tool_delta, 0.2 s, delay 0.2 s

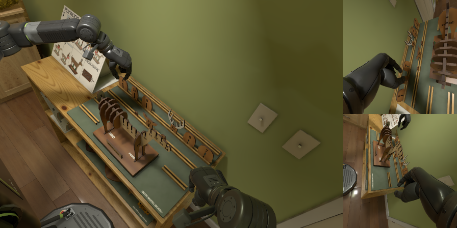R 138 547 188, 0 100 0, -20 0 98, 5, tips 15 33 124, 16 61 126, 6 44 74, -10 40 66, -21 39 60. L -125 591 667, -3 100 9, -100 -4 3, 5, tips 15 -33 124, 15 -61 125, 7 -44 73, -10 -41 64, -22 -40 58. Base. Camera 1703, 11 76 64, 99 -14 0

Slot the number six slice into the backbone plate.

R500500500500500500501t500500500i499500500m500500500r500501499l501500499 L428510541495494464499t500500500i500500500m500501501r500501501l501501501 B500500500
